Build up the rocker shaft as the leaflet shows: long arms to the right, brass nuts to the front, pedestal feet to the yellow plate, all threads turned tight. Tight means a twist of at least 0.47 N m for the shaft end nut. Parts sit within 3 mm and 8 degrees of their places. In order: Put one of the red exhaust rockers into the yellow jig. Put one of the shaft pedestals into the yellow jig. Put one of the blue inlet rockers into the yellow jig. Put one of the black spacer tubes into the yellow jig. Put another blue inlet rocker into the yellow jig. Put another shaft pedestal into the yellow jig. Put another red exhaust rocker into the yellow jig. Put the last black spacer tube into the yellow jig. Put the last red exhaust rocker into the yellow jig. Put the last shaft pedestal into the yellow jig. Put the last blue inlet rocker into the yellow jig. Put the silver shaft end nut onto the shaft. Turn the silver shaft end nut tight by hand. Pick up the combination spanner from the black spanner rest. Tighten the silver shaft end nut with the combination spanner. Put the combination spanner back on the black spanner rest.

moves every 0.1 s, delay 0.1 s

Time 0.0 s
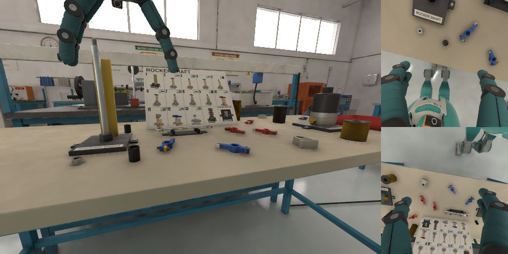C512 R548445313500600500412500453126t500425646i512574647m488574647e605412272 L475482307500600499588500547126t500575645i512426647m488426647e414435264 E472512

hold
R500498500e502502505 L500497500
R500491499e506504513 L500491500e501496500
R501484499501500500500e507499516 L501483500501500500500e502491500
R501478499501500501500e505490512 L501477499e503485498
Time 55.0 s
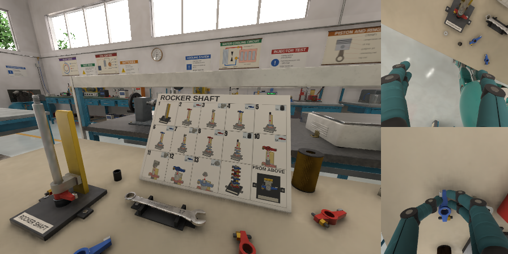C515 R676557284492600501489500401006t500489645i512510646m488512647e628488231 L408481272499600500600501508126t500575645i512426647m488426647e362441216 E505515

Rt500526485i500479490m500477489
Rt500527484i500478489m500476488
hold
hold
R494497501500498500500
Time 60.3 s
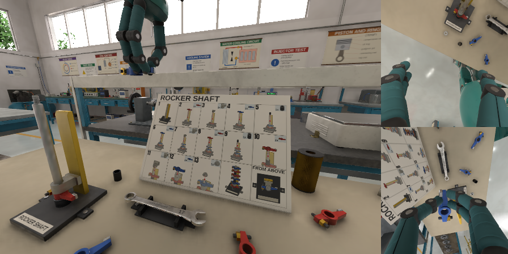C515 R477484323486599499453493412005t500489645i512510646m488512647e536450276 L408481272499600500600501508126t500575645i512426647m488426647e362441216 E505515

R499499500 B497514500
B496519500
B495524501
B494528501
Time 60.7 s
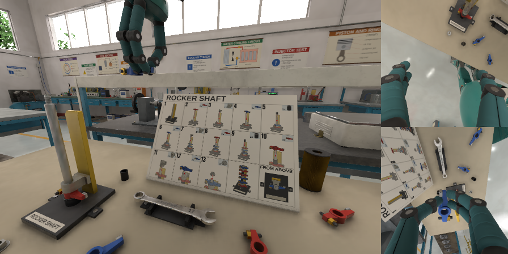C515 R477484323486599499453493412005t500489645i512510646m488512647e536450276 L407481272499600500600501508126t500575645i512426647m488426647e362441216 E505515

B494531501
B493533500
B492535500
B492536501
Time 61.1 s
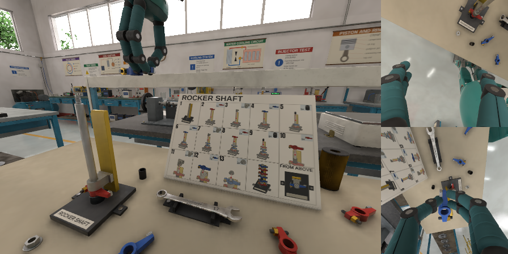C515 R477484323486599499453493412005t500489645i512510646m488512647e536450275 L408481272499600500600501508126t500575645i512426647m488426647e362441216 E505515

B493536501
B493534500
B493532500
B494528501
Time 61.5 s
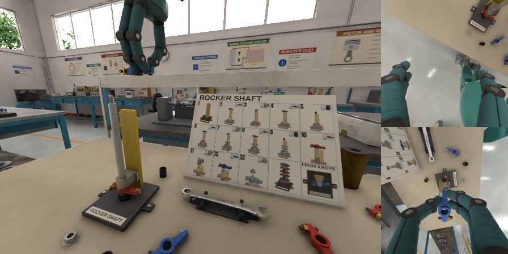C515 R477484323486599499453493412005t500489645i512510646m488512647e538450276 L407481272500600500600500508126t500575645i512426647m488426647e364441216 E505515

B495525501
B495521500
B496516500
B498510500
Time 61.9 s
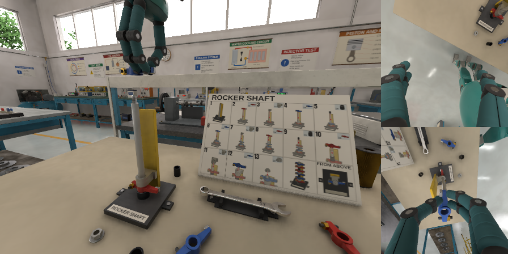C515 R477484323486599499453493412005t500489645i512510646m488512647e537450276 L407481272500600500600500508126t500575645i512426647m488426647e363441216 E505515

hold
hold
hold
hold
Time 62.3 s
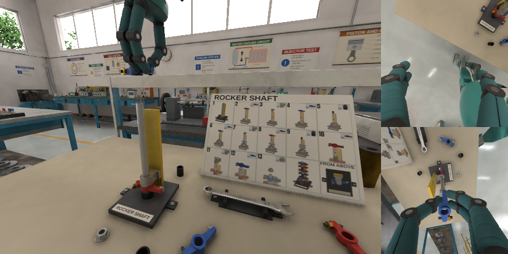C515 R477484323486599499453493412005t500489645i512510646m488512647e536450275 L408481272499600500600501508126t500575645i512426647m488426647e362441216 E505515

Rt500525486i500478488m500474486
hold
hold
hold
R500503499
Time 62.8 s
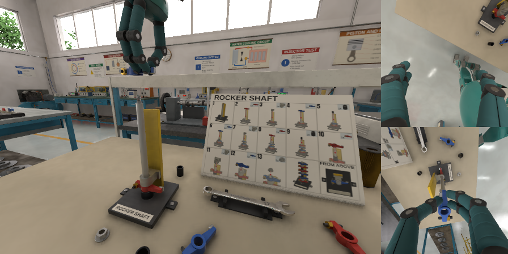C515 R477484323486599499453493412005t500489645i512510646m488512646e536450276 L408481272499600500600501508126t500575645i512426647m488426647e362441216 E505515

R500506499
R501508499
R501509499
R501509500
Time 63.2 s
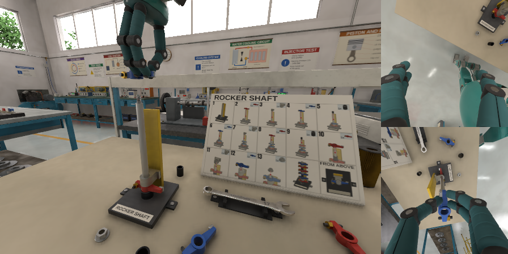C515 R477487323486599499453493412005t500489645i512510646m488512646e538453277 L408481272500600500600501508126t500575645i512426647m488426647e362441216 E505515

R500507500
hold
R500501500
hold
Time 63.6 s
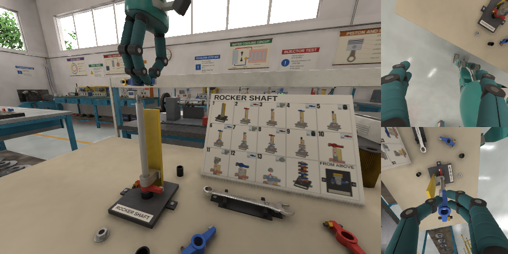C515 R477490323486599499453493412005t500489645i512510646m488512646e539454277 L408481272499600500600501508126t500575645i512426647m488426647e362441216 E505515

hold
R500501500t500528483i500479489m500477488
R500502499
R500506499501499500500
R500511499
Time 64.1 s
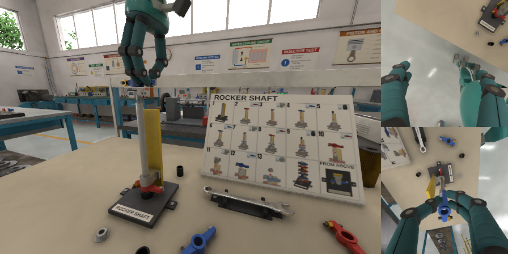C515 R477490323486599499453493412005t500489644i512510646m488512647e539454277 L407481272499600500600501508126t500575645i512426647m488426647e362441216 E505515

R501513499
R501512500
R500510500
R499508500
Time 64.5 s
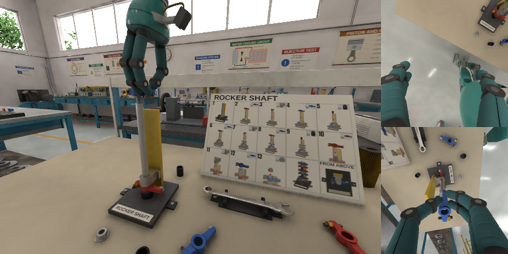C515 R477495323486599500454494412005t500489644i512510646m488512647e541458278 L408481272499600500600501508126t500575645i512426647m488426647e362441216 E505515

R500506500
R500505500
R500504500
R500505500
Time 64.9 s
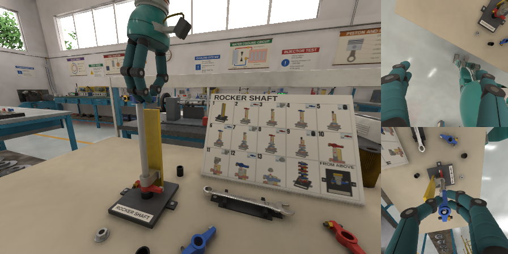C515 R477499323486599500454494412005t500489644i512510646m488512647e542460278 L407481272499600500600501508126t500575645i512426647m488426647e362441216 E505515

R500506500
R500507499
R500510499
R500513500
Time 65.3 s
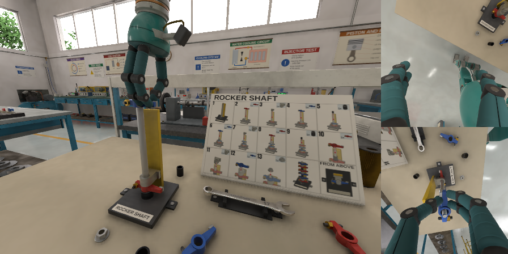C515 R477502323486599500454494412005t500489644i512510646m488512646e542462278 L407481272499600500600501508126t500575645i512426647m488426647e362441216 E505515

R500518499
R500523499
R500526499
R500527499
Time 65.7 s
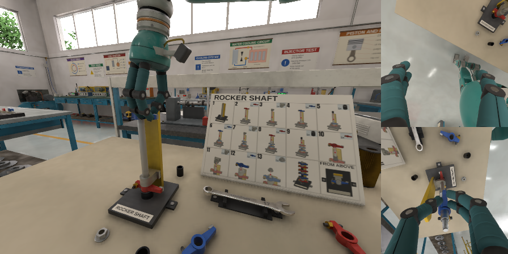C515 R477511323487599500454494412005t500489644i512510646m488512646e543468279 L407481272499600500600501508126t500575645i512426647m488426647e362441216 E505515

R500527500
R500528499
R500527499
R499527500
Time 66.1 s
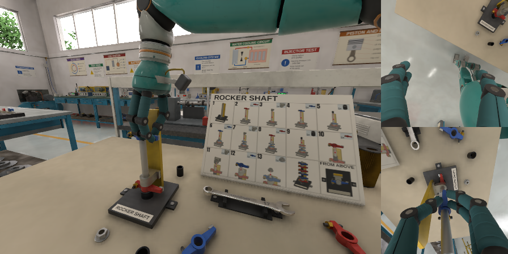C515 R477521323487599500453494412005t500489644i512510646m488512646e544473279 L408481272499600500600501508126t500575645i512426647m488426647e362441216 E505515

R499527500500498501500
R500527501500495501500
R500527502500492500500
R500527502500492500500
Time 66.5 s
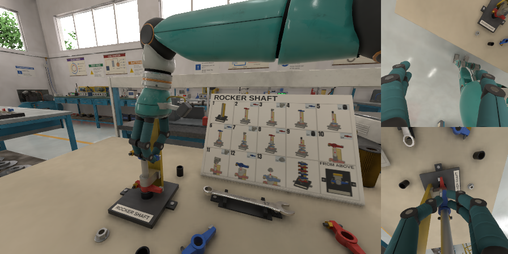C515 R477535323486599499458493410005t500489644i512510646m488512646e543482278 L408481272499600500600501508126t500575645i512426647m488426647e362441216 E505515

R500523502501493500500
R500515501501495500500
R500508500
R499505501
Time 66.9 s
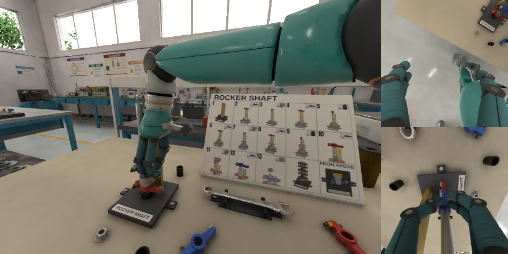C515 R477543324486599499466494406005t500489644i512510646m488512646e543485277 L408481272499600500600501508126t500575645i512426647m488426647e362441216 E505515

R499503501
hold
R499500500
hold
hold
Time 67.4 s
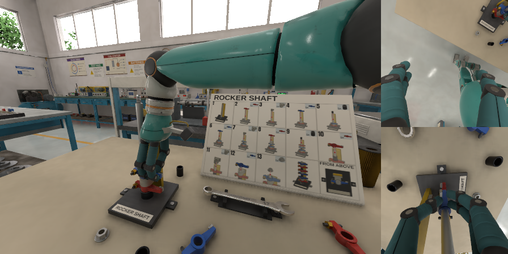C515 R477544324486599499466494406005t500489644i512510646m488512646e542486277 L408481272499600500600501508126t500575645i512426647m488426647e362441216 E505515

R500500500500500500500
hold
hold
hold
R500500500500500500500
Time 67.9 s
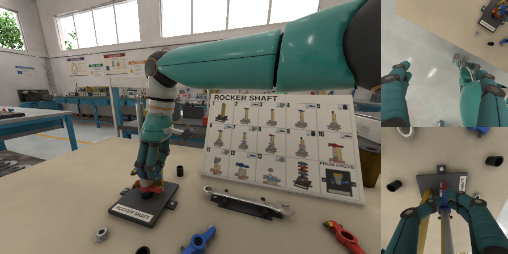C515 R477545324486599499466494406005t500489644i512510646m488512646e543486277 L408481272499600500600501508126t500575645i512426647m488426647e362441216 E505515

hold
hold
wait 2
Rt500515493i500489495m500488495
Rt500501500i500499500m500499500
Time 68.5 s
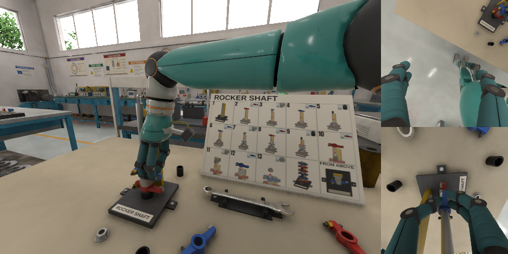C515 R477545324485599499466494406005t500489644i512510646m488512647e543486277 L408481272499600500600501508126t500575645i512426647m488426647e362441216 E505515

Rt500498500i500501500m500501500
Rt500497500i500502500m500502500
Rt500497499i500503499m500503499
Rt500497500i500504500m500504500
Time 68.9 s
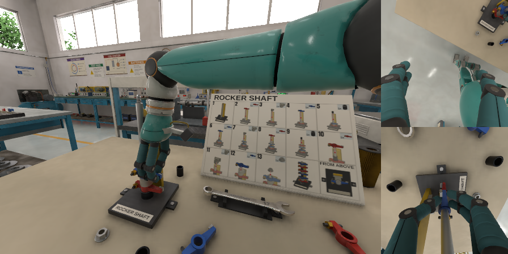C515 R477545324485599499466494406011t500485645i512513646m488515647e543486277 L407481272499600500600501508126t500575645i512426647m488426647e362441216 E505515

Rt500497500i500503500m500503500
hold
Rt500498500
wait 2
R500494500499499499500t500490500i500510500m500508500
